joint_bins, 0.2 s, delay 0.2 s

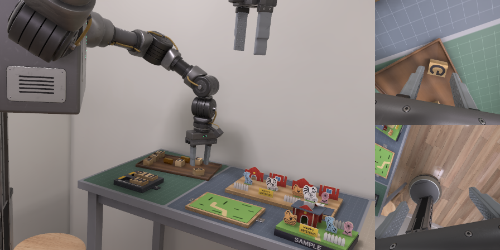R joints -30 143 53 109 -80 44 151, 449 -317 519, 0 0 -100, 0 -100 0, 110. L joints 80 40 -113 77 -60 -1 56, 546 376 56, 0 0 -100, -95 -31 0, 48. Torso joints 881. Base. Camera 174 -1099 548, 20 95 -23, 98 -19 7

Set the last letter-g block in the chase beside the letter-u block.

128 128 128 128 128 128 128 255 128 128 128 128 128 128 128 111 128 128 128 128
